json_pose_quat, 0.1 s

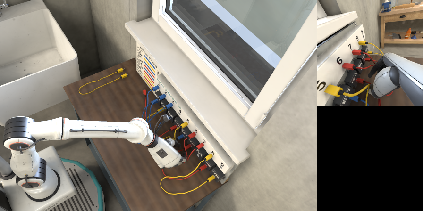R 672 -292 87, 65 13 -75, -4 -98 -20, 12, tips 21 43 177, 21 91 178, 9 62 106, -14 57 94, -30 55 85. Base. Camera 226 -631 1248, 35 43 -83, 83 -56 7
{"arm": {"position": [0.672, -0.292, 0.087], "rotation": [0.089, -0.934, 0.056, -0.342], "gripper": 0.012, "thumb": [0.021, 0.043, 0.177], "index": [0.021, 0.091, 0.178], "middle": [0.009, 0.062, 0.106], "ring": [-0.014, 0.057, 0.094], "little": [-0.030, 0.055, 0.085]}, "base": [0.000, 0.000, 0.000]}

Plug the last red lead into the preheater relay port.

{"arm": {"position": [0.659, -0.292, 0.121], "rotation": [0.091, -0.935, 0.043, -0.340], "gripper": 0.020, "thumb": [0.022, 0.037, 0.176], "index": [0.020, 0.097, 0.178], "middle": [0.009, 0.062, 0.105]}}
